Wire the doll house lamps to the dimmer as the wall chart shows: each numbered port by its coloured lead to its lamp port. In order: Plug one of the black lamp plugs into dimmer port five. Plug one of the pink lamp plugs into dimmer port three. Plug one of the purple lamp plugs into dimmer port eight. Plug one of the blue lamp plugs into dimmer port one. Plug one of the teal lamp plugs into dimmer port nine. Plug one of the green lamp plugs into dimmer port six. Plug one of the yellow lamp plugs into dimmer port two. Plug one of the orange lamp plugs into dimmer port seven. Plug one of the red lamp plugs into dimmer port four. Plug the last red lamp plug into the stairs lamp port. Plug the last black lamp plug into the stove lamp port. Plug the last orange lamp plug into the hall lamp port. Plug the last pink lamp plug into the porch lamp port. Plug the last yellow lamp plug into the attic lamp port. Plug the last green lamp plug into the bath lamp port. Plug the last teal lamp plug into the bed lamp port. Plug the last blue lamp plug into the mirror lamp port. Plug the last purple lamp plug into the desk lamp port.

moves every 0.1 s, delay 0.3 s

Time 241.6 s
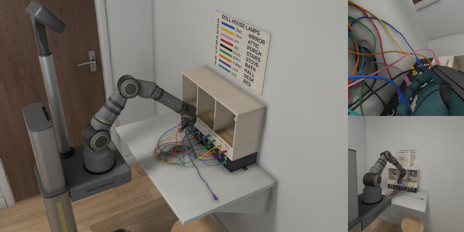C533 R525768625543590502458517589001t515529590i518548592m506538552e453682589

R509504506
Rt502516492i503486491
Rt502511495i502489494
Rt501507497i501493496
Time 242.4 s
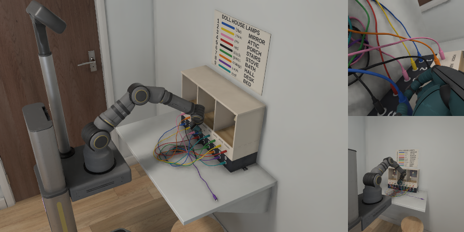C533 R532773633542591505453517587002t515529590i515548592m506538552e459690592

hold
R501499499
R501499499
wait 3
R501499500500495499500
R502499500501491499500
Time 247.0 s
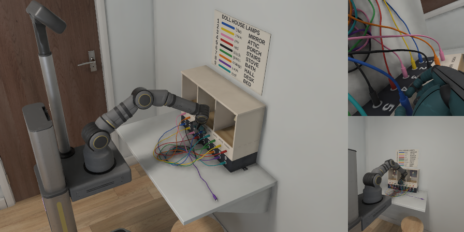C533 R536773634543590510444517581009t515524591i514555592m506536559e463696592

R495488494500502500500
R490477487500505499500
R485472475501511498500
R484477466501517497500
R485484459501521497500
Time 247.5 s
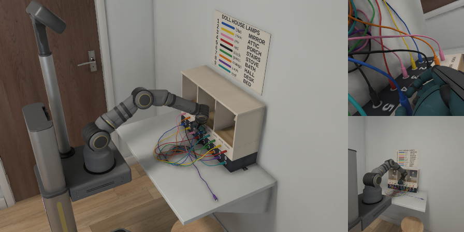C533 R535770633543590509446517583009t515524590i514555592m506536562e461692591

R487489457501523497500
R491493457501523497500
R495497459501523497500
R500501459501523497500
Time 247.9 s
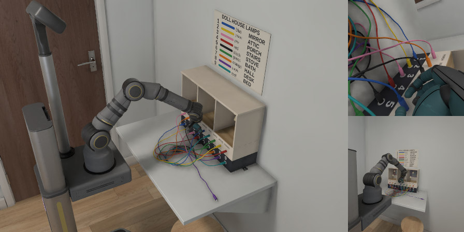C533 R530763619548588500468518593009t515524590i514555592m506536562e450678586

R503504459501524497500
R505506460501524497500
R506508460502524496500
R507509460501523496500
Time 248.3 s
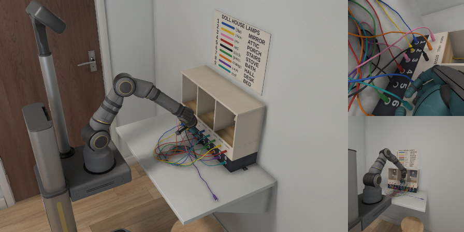C533 R528763606550586489492517598009t515524590i514555592m506536562e445673581

R507509460501523496500
R508509460501523497500
R508510460501524497500
R508510460501523496500
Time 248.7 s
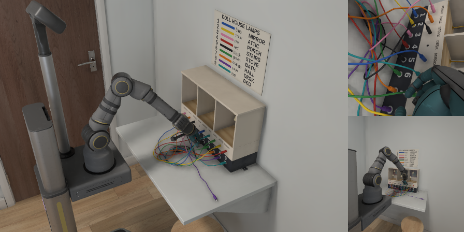C533 R530765592549584477521515597009t515524590i514555592m506536562e444671577

R507509460501523496500
R508508460501523496500
R508509460502524496500
R509510460501524496500
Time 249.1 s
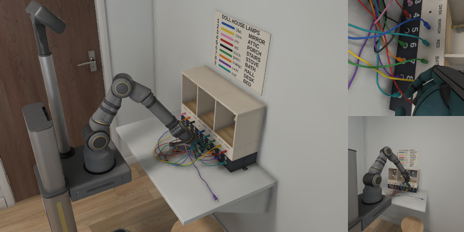C533 R533769578544582465548512587009t515524590i514555592m506536562e446672576

R510511460501524496500
R513515458501523496500
R515520457501523496500
R518525456501522496500
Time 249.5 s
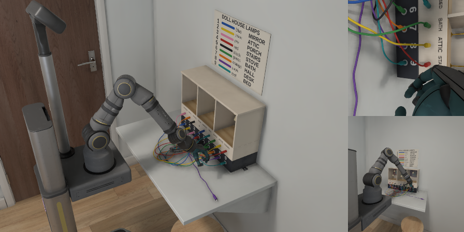C533 R535772563536582454571508570009t515524590i514555592m506536562e449675579

R520529458501520496500
R519529463501517497500
R517526469501514497500
R511517481
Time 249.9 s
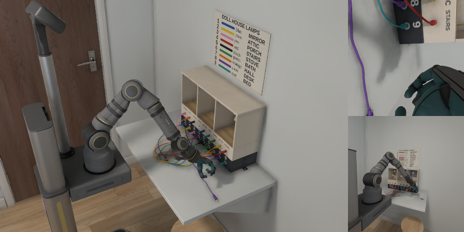C533 R541781546524581447589503545009t515524590i514555592m506536562e459685584

hold
hold
R500500499
hold
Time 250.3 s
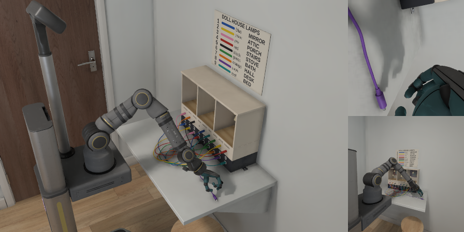C533 R545788538520581445594500534009t515524590i514555592m506536562e465694584

R500502500
R499511502
R499520504
R499525504
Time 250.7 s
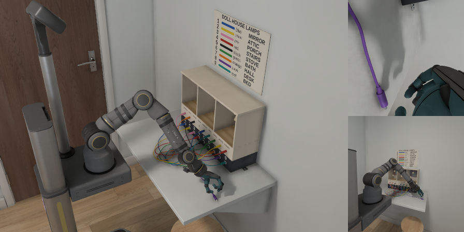C533 R545788538520581445594500534009t515524590i514555592m506536562e465694584

R500523503
R500516501
hold
R500502500
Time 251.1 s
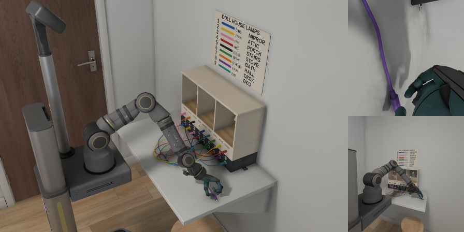C533 R545796539520581444594500534009t515524590i514555592m506536562e468700587

hold
hold
Rt500504500i500495500
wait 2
Rt500502500i500495500
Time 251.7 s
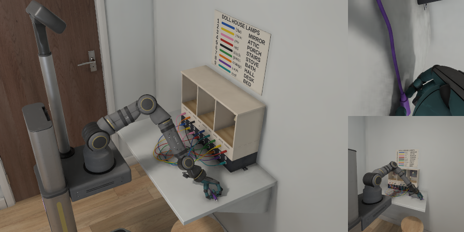C533 R545797539520581445594500534008t514525590i514555592m506536562e468702587

Ri500495500
Rt500501500
Rt501500499i501497499
Rt501507496i502492495m500500498
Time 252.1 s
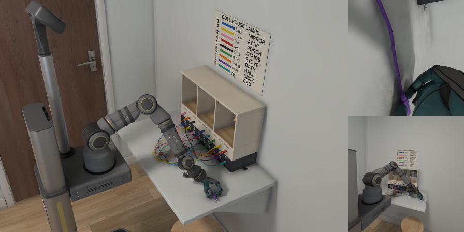C533 R545797539520581445594500534003t514528590i515551592m506536562e468702587

Rt502514492i503486491m500500497
Rt502515492i503486491
R499494502500499501500t502516491i503484491m500500497
R498481505500497501500m500500497
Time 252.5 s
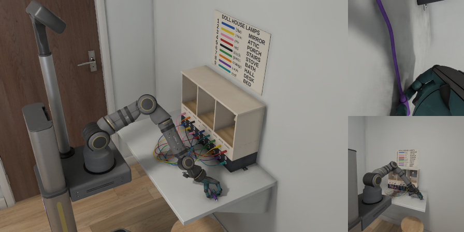C533 R545797539520581445594500534002t515528590i516549591m506536561e468702587

R497467512501492501500t502515492i503486492
R495459521501485501500t501511494i502490494m500500497e479458484
R493459529502480502500t501508496i502492496e476456480
R490463535502478503500t501510495i502491495m500500498
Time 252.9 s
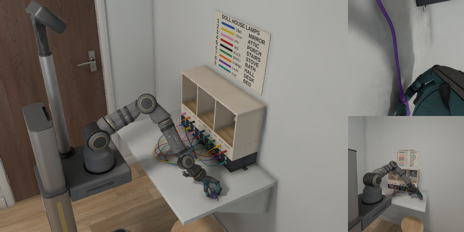C533 R544792541522581446593501537001t515528590i515548592m506536557e466696586

R488470539502477503500t501512493i502489493m500500498
R485477542501477504500t501514493i502488492m500501498
R484483544500476504500t501515492i501486491
R482487546500476504500t502516491i501485489
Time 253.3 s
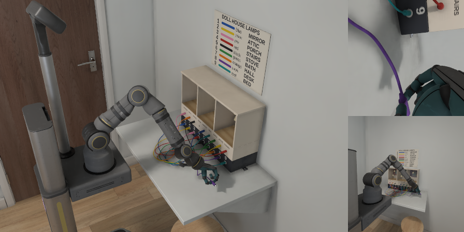C533 R542780550531582453583502556001t515528590i516548592m506536555e457682579

R482489546501477504500t503516491
R481490547501477504500
R481490547501477504500
R482491547500476504500
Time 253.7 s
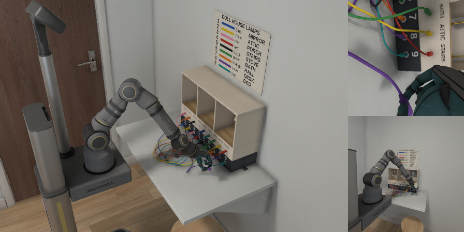C533 R537774566540584463563505577001t513529590i516548592m506537553e451675575

R482491547500476504500
R482491546500477504500
R482491546500477504500t504514492i503486490
R482490546500477504500t503510495i501490493m500501499
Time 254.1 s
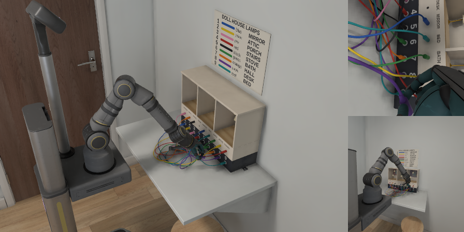C533 R531771583545586475539507592001t513529590i516548592m506537553e446672575

R483490546501477504500t503506497i501493495
R483490546501477504500i501493496
R483491546500477504500
R483491546500477504500
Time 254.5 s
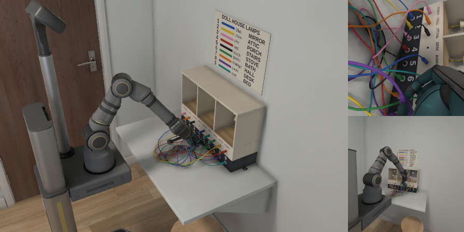C533 R524767600546588488511508599001t515529590i515548591m506538552e444671577

R486493548500477504500
R492498550500477504500
R501506549500480503500
R510515545500483502500t501508496i502492495m500499501
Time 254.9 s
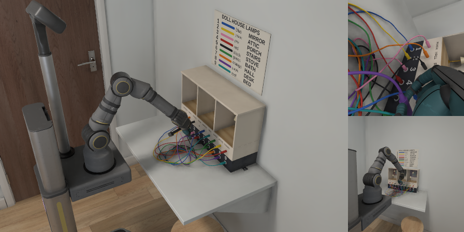C533 R518764617544590501483508598002t516529590i515548591m506538552e444672581

R517520539500487502500t501510495i502490494
R519522534500490501500t501512495i502489493
R518518527500493500500t501513494i502487492
R515512517t502515492i503486490
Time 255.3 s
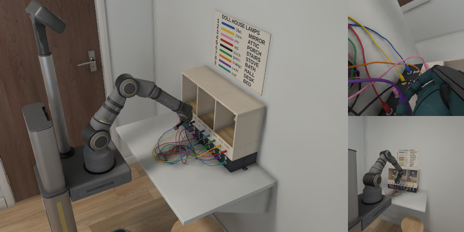C533 R519767634539592510460507591002t516529590i516548591m506538552e452681588

R511505509t502515492i501485489
hold
Rt503513493i503486491
Rt502509496i502490494m500501499
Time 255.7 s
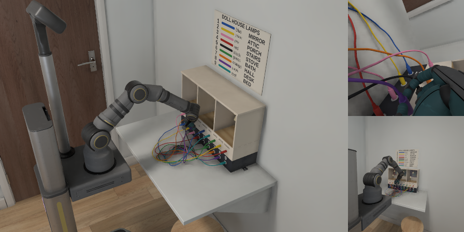C533 R525773643537592513452507588001t515530589i516548591m506537553e458690593

Rt501505498i501493496
hold
hold
R502500500500497501500
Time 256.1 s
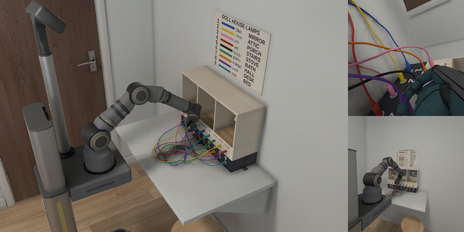C533 R526773644538592513453507588001t515529589i515548591m506538552e458690593

R504501501499494501500
R505501502499494501500
R506501502500495501500
R506499502
